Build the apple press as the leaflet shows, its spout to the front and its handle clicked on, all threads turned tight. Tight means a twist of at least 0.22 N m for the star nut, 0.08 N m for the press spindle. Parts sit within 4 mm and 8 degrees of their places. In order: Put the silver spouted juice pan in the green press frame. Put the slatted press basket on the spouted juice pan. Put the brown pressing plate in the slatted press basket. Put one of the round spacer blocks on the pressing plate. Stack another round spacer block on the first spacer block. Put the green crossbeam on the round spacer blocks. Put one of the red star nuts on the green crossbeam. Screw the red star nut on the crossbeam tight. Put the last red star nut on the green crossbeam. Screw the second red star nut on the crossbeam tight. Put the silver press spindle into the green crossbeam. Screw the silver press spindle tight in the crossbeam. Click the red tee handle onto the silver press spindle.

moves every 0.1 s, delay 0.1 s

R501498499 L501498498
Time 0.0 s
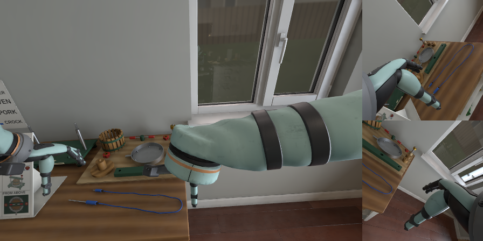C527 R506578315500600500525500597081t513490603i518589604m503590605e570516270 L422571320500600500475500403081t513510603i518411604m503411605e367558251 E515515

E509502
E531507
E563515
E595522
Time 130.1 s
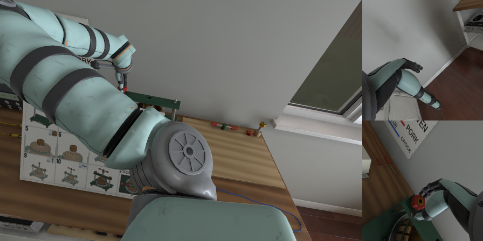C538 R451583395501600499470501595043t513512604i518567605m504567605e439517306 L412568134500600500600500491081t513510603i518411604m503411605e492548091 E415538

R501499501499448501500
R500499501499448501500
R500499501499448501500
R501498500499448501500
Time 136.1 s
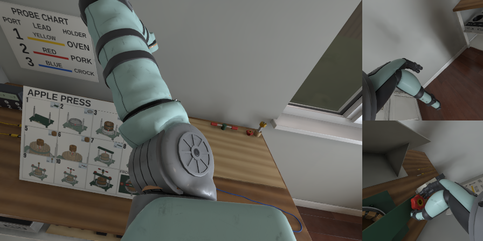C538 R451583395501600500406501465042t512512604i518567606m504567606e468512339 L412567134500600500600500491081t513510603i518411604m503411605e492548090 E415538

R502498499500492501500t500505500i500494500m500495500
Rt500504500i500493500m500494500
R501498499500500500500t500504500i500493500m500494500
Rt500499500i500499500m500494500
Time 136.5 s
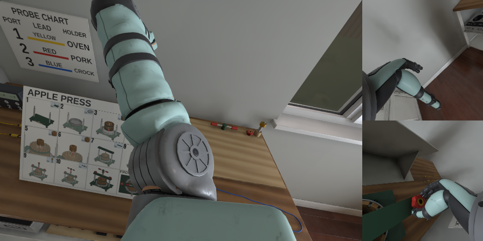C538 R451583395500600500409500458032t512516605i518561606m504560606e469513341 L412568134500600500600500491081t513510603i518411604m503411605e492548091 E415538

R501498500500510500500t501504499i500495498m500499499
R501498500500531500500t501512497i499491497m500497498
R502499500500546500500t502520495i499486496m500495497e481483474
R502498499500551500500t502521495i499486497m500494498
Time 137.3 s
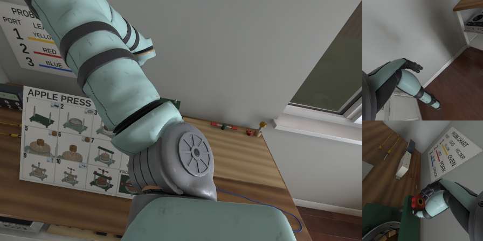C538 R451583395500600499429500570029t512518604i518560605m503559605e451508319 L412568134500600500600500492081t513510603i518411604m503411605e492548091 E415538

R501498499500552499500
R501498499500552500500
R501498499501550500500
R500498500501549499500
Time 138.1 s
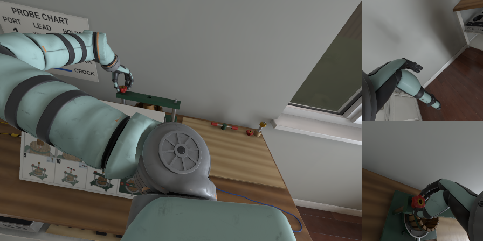C538 R451583395499600500563501578029t511518604i518560605m503559605e433532302 L412567134500600500600500491081t513510603i518411604m503411605e492548091 E415538

R501499500499552499500
R501499500499552499500e518496542
R501498501499544499500t503512497i500491498m501496499
R501498501500525499500t500502500i500498500m500499500
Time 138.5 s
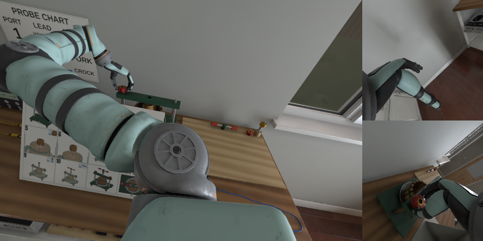C538 R451583394499600500600501503029t511518604i518560605m503559605e439536319 L412567134500600500600500491081t513510603i518411604m503411605e492548091 E415538

R501498500500509499500t500499500i500501500m500501500
R501498500t500499500i500502500m500501500
R501498500499501500500t501499500i499502500m500502500
Rt501498500i499502500m500502500
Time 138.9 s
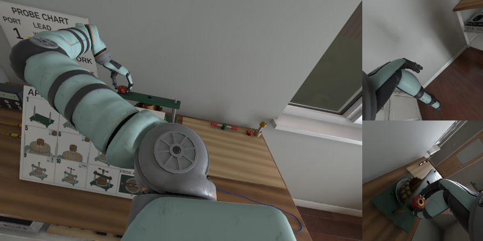C538 R451583395500600501600500494033t510516604i518562606m503561605e440535322 L412567134500600500600500491081t513510603i518411604m503411605e492548091 E415538

Rt501494500i500506500m500506500
Rt501495500
Rt501497500i500503500
Rt501499500m501502500
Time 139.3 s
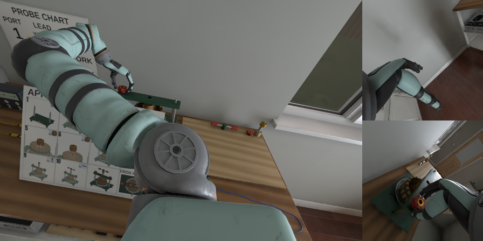C538 R451583395500600500600500494043t511511604i518568606m503567605e440535322 L412567134500600500600500491081t513510603i518411604m503411605e492548091 E415538

R501499500500491500500t501500500
R501500500500471501500e485503473
R501499499500455501500
R501497498500449500500
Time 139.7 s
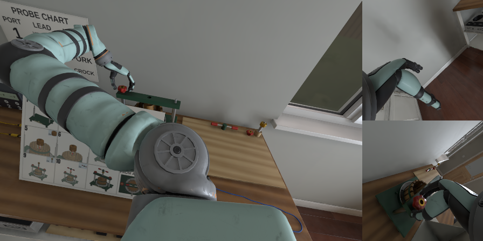C538 R451584395499600499594501533043t512511604i517567606m504567605e435536312 L412567134500600500600500491081t513510603i518411604m503411605e492548090 E415538

R502497499501448499500
R502498500501448500500e497480475
R502499501501449500500
R502499501501451500500
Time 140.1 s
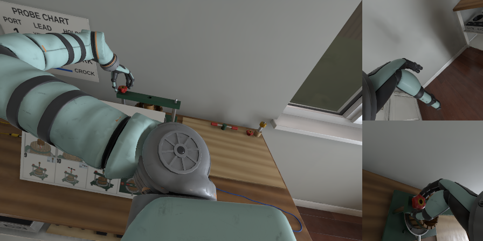C538 R451583395499600499542501591043t512511604i517567606m504567605e434528302 L412568134500600500600500492081t513510603i518411604m503411605e492548091 E415538

R502499500500452500500
R502499500500451500500e524462519
R501499501500449500500
R500499501500448501500
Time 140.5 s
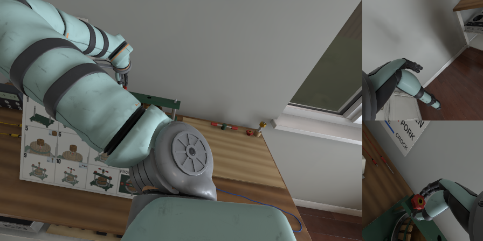C538 R451583395501600499468501595043t512511604i517567606m504567605e444511309 L412568134500600500600500492081t513510603i518411604m503411605e492548091 E415538

R501499501500448502500
R501499501500448501500
R501499501499448501500
R501498501499448501500
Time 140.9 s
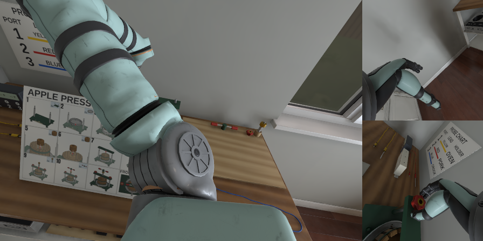C538 R451583395501600500410501543043t512511604i517567606m504567605e457507325 L412567134500600500600500491081t513510603i518411604m503411605e492548091 E415538

R501498500499448501500
R501499499499448501500
R501499500499453501500t500504500i500496500m500496500e525515529
R502498500499471500500t500505500i500495500m500495500
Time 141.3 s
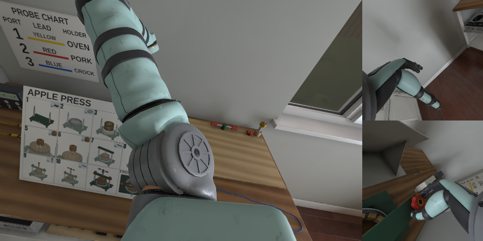C538 R451583395500600500405500468042t512512604i517567606m504567605e468512339 L412568134500600500600500491081t513510603i518411604m503411605e492548090 E415538

R502498500500489500500i500495500m500495500
R501498499500497501500t500504500i500494500m500495500
Rt500504500i500499500m500495500
R501498499500500500500t500504500m500495500
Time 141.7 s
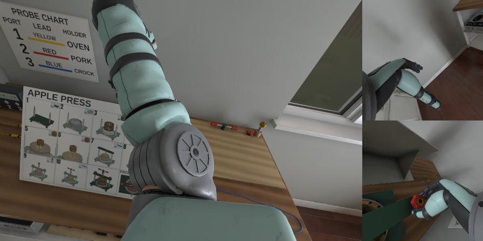C538 R451583395500600500409500458032t512516604i517562606m504561605e470513341 L412568134500600500600500491081t513510603i518411604m503411605e492548091 E415538

R502499499500505500500t500499500m500495500
R501499499500524500500t501505499i500492499m500498499
R501499500500543500500t502512497i500487497m500496498
R501498499500551500500t502521495i500484496m500494497
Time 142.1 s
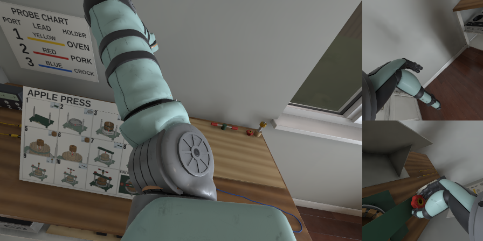C539 R451584395500600500400500492029t512517604i518560606m504559605e465510335 L412568134500600500600500491081t513510603i518411604m503411605e492548090 E415538

R501497499500552500500e474489467
R501498499500551500500t503521494m500494498
R501498499501551499500t505521494i499486496
R501498499500551499500e466507460
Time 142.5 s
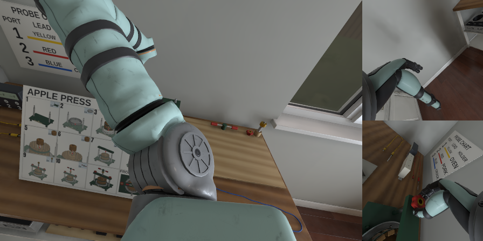C538 R451583395500600500425500566028t511518604i518559605m503558605e453507320 L412567134500600500600500492081t513510603i518411604m503411605e492548091 E415538

R501498499500552500500
R501498499500552500500
R500498499500551499500
R499498500501550499500
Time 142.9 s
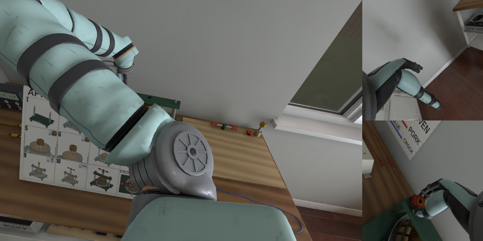C538 R452583395499600499495501600028t512519604i518560605m503558605e440515305 L412567134500600500600500492081t513510603i518411604m503411605e492548091 E415538

R499498500501549499500
R499498500500550499500
R500498501500552499500
R500498501500553499500
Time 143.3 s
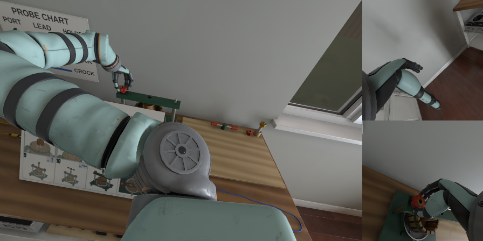C538 R451583394499600499566501575028t511519604i518560605m503558605e432534303 L412567134500600500600500491081t513510603i518411604m503411605e492548091 E415538

R500498501500552499500
R500499501500552499500e516498539
R501498501500549499500t504515497i499488498m500495499
R501498501500531499500t501505499i500496499m500498499
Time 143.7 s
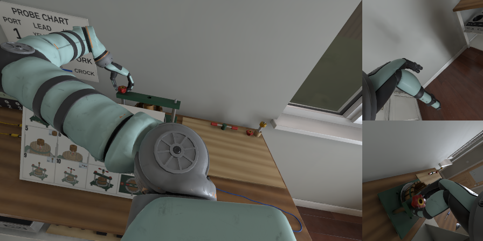C538 R451584394499600501600501506028t511519604i518560606m503559605e438536319 L412568134500600500600500491081t513510603i518411604m503411605e492548091 E415538

R501498501500513499500t500499500i500501500m500501500
Rt500499500
Rt501498500i500502500m500502500
Rt501498500i500502500m500502500
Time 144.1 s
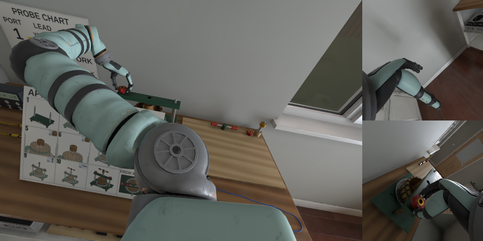C538 R451584395500600501600500494033t510517604i518563606m503561605e440536322 L412568134500600500600500491081t513510603i518411604m503411605e492548091 E415538

Rt501494500i500506500m500506500
R502498500t502495500m500506500
Ri500503500
R501499500499497501500
R501499500499478501500
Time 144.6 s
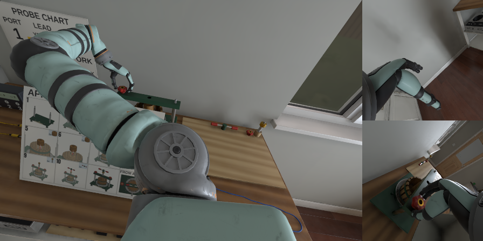C538 R451584395500600500600500495043t512512604i518567606m503567605e440536322 L412568134500600500600500491081t513510603i518411604m503411605e492548091 E415538

R501499500500458500500e480506462
R501498498501450500500
R501497498501448500500
R502498500501448500500e495484473
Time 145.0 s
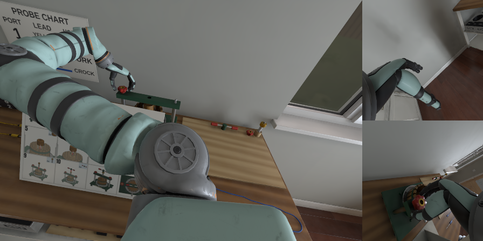C538 R451584395499600499584501555043t512512604i518567606m503567605e433536306 L412568134501600500600500492081t513510603i518411604m503411605e492548091 E415538

R502498501500448500500
R502498501501450499500
R502499500501452500500
R502500499500452500500e524459517
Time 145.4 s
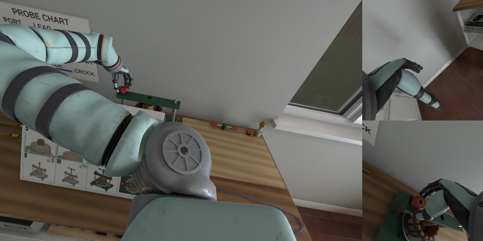C538 R451583395500600499521501598043t512511604i518567606m503567605e438519303 L412568134500600500600500492081t513510603i518411604m503411605e492548091 E415538

R502499500500450500500
R501499501500448501500
R501499501500448501500
R501499502500448501500
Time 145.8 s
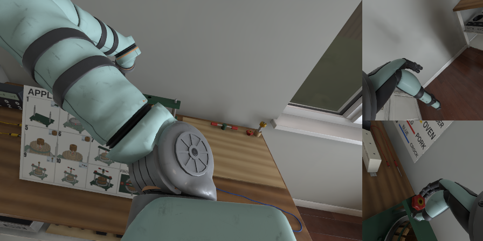C538 R452583395501600499455501589043t512511604i518567606m503567605e447508312 L412567134500600500600500492081t513510603i518411604m503411605e492548091 E415538

R501499501499448501500
R501499500499448501500
R501499500499448501500
R501499499499448501500
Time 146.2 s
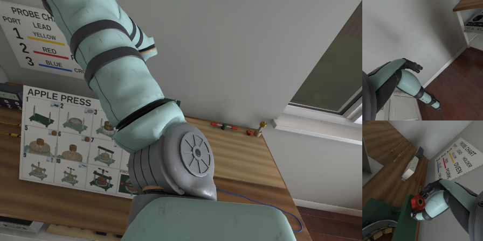C538 R451583395501600500402501521043t512511604i518567606m503567605e463508332 L412567134500600500600500491081t513510603i518411604m503411605e492548091 E415538

R501499499499450500500t501502501i500498500m500498500
R502498500500465500500t501505501i500495500m500495500
R502498500500484501500t500505500i500495500
Rt500505500i500494500m500495500
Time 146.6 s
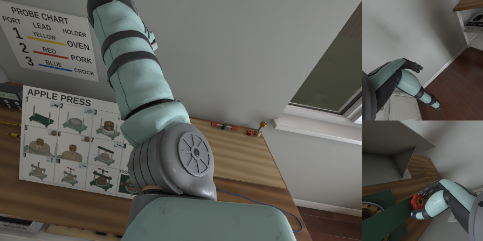C539 R451583395501600500408501460038t513514605i518564606m503565605e470513340 L412567134500600500600500491081t513510603i518411604m503411605e492548090 E415538

R501498499500499500500t500505500i500494500m500495500
Rt500504500i500498500m500495500
R502498499500502500500t500499500m500495500
R501499499500518500500t500503499i500495499m500499500e496490492
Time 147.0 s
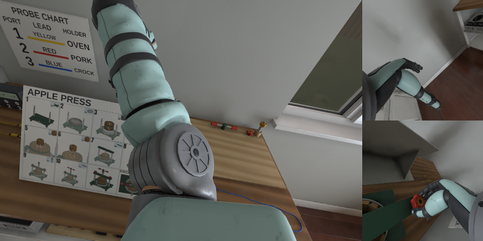C538 R451583395500600500409500458031t512517605i518562606m503560606e470513340 L412567134500600500600500491081t513510603i518411604m503411605e492548091 E415538

R501499500500539500500t501511498i499490498m501497499
R502498499500549500500t502518496i499487497m501496498
R502498499500551500500t503520495i499486496m500495498
R501498500500551500500t504521495i499485496
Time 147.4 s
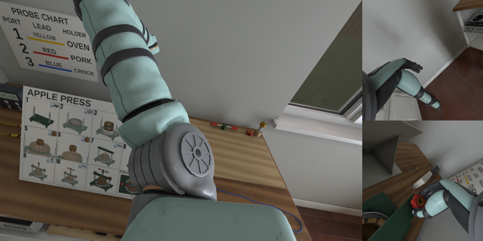C538 R451584395500600500400500506029t511518605i518560606m504559605e464508333 L412567134500600500600500491081t513510603i518411604m503411605e492548090 E415538

R501498500500551500500t504521494i499484496m500494498
R501498499501552500500t504521494
R500498499501552499500e468511462
R500498499500551499500
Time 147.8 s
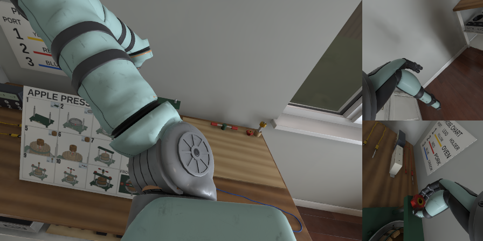C538 R452584395500600499443500582028t512519604i518560606m503558605e447508313 L412567134500600500600500492081t513510603i518411604m503411605e492548091 E415538

R500498499500551500500
R500498500500550500500
R499498500501548499500
R499498500501549499500
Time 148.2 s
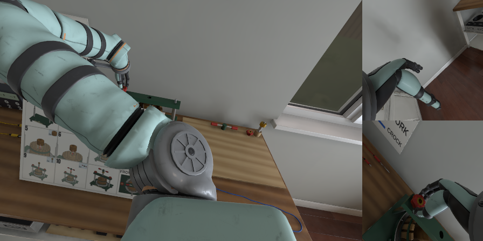C538 R452584395499600499517501599028t512518604i518560606m503558605e435523302 L412567134500600500600500492081t513510603i518411604m503411605e492548091 E415538

R499499501500550499500
R500499501500551499500
R500499501500552499500t507521494
R500499501500552499500
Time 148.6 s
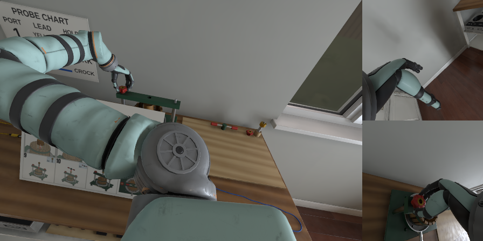C538 R451584395499600500581501559028t510519604i518560606m503558605e433537308 L412568134500600500600500491081t513510603i518411604m503411605e492548091 E415538

R500499501500552499500t506520495e520494544
R501498502499539500500t502510498i499492498m500498499
R501498502499519500500t499500500i500499500m500501500
R501498502500507500500t499499500i500501500
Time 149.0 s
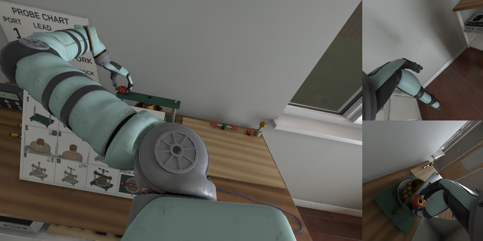C538 R451584394500600500600500501028t511518604i518561606m503559605e439535320 L412567134500600500600500491081t513510603i518411604m503411605e492548091 E415538

Rt500498500i500501500m500501500
R501498500t501498500i500502500m500502500
Rt501497500i500503500m500503500
Rt501494500i500506500m501507500
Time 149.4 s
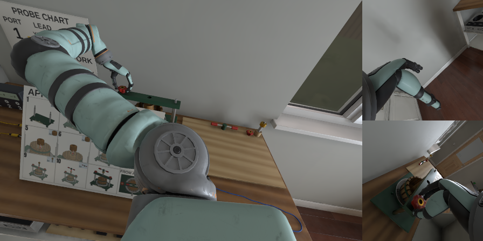C538 R451583395500600501600500494035t510515604i518563606m503562605e440535322 L412567134500600500600500491081t513510603i518411604m503411605e492548091 E415538

Rt502496500i500504499
Rm501504500
Rm500501500
R501499500499486500500
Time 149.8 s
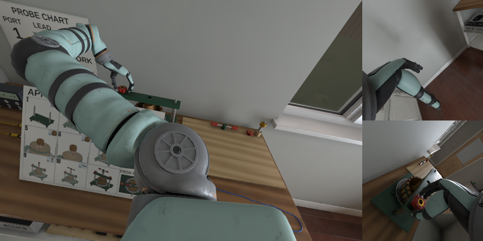C538 R451583395500600500600500494043t512512604i518567605m504568605e440535322 L412567134500600500600500491081t513510603i518411604m503411605e492548091 E415538

R501499500499465500500
R501498499500452500500e480505458
R501498498501448500500
R502498499501448500500
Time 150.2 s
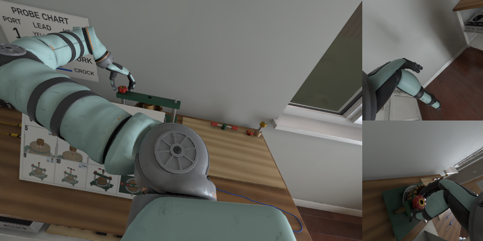C538 R451584395499600499588501548043t512512604i518567605m503567605e435537311 L412567134500600500600500492081t513510603i518411604m503411605e492548091 E415538

R503497500501449500500e500474479
R502498501501450500500
R502499501501451500500
R502500500500452500500e523456514
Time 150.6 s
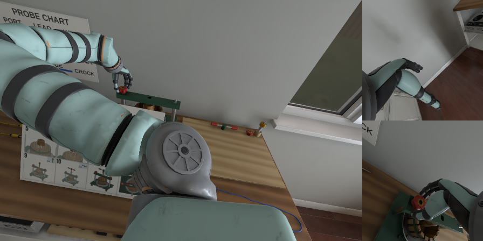C538 R451584395500600500519500598043t512512604i518567605m503567605e437521303 L412568134500600500600500491081t513510603i518411604m503411605e492548091 E415538

R502499500500452500500
R501499501500451500500e526474527
R501499501500449501500
R501499501499448501500
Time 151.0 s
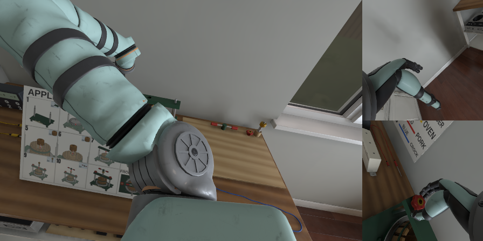C538 R451584395501600500446501584043t512512604i518567605m503567605e448508314 L412568134500600500600500491081t513510603i518411604m503411605e492548091 E415538

R501499501499448501500
R501499500499448501500
R500498500499448502500e534502537
R500499500499448501500
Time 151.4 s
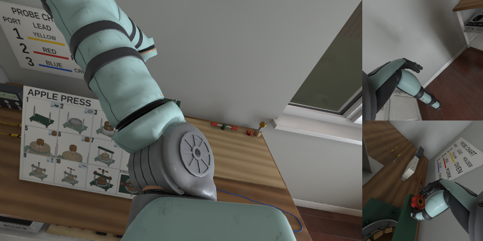C538 R451584395501600500402501521043t512512604i518567605m503567605e462507330 L412567134500600500600500491081t513510603i518411604m503411605e492548091 E415538

R501499500499448501500
R502498500499456501500t500505500i500496500m500495500
R503498500500475500500i500495500
R502498499500491500500t500505500m500495500
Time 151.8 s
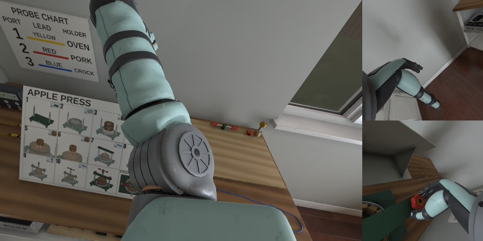C539 R451584395501600500408501460038t512514604i518565605m503564605e470513340 L412567134500600500600500491081t513510603i518411604m503411605e492548090 E415538

R501498498t500504500i500495500m500495500
Rt500504500i500501500m500495500
Rt500504500m500495500
R501499500500508500500t500501500i500499500m500499500
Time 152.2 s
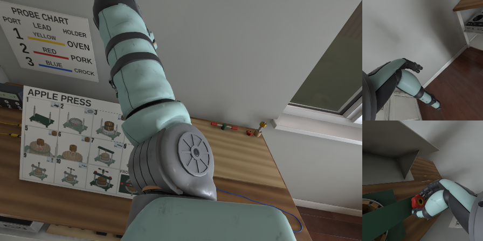C538 R451584395500600500409501458032t512517605i518564605m503560606e470513341 L412567134500600500600500491081t513510603i518411604m503411605e492548091 E415538

R501499500500529500500t501508498i499493499m500497498
R501498499500546500500t501509498i499492499e482482475
R501497498500551500500t502510498i499493499m500497499
R501497499501551500500t502512497i500493499m500496499
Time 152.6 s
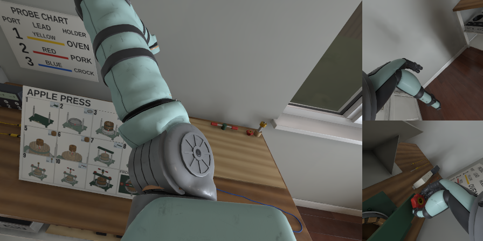C538 R451584395500600499401500517029t511518604i518561605m503559605e463507331 L412567134500600500600500492081t513510603i518411604m503411605e492548090 E415538

R501498499501551500500t503514497i500492499
R500498499500551500500t503516496i500491498m501495499
R500498499500551500500t503518495i499489497m501495498e467508462
R500498499500552499500t504519495i499489497m501494498
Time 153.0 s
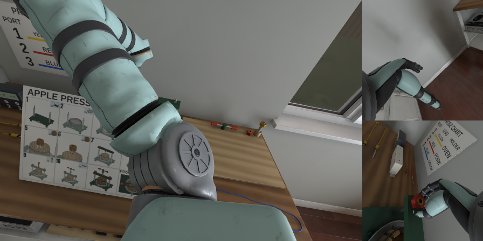C538 R452584395500600499442500582028t511519604i518560605m504558605e450507316 L412567134500600500600500492081t513510603i518411604m503411605e492548091 E415538

R500498499500552499500
R499498500501551500500
R499498500501549500500
R499498501500548499500
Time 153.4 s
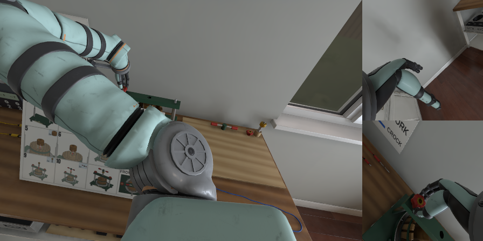C538 R452584395499600499517501599028t511519604i518560605m504558605e437520303 L412568134500600500600500492081t513510603i518411604m503411605e492548091 E415538

R499498501500549499500
R499498501501551499500
R500498501500552499500
R500499501500553499500
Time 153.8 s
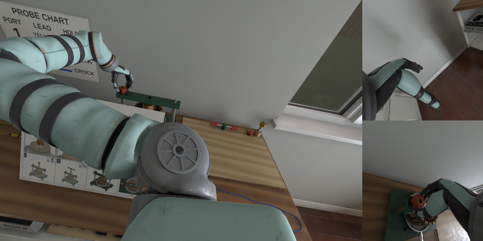C538 R451584394499600500575501567028t510519604i518561605m504559605e432535303 L412568134500600500600500491081t513510603i518411604m503411605e492548091 E415538

R500499502500552499500e516500541
R501498502500547499500t504513497i500492499m500496499
R501497502500529499500t501504500i500498500m500499500
R502497502500512500500t500499500i500501500m500501500
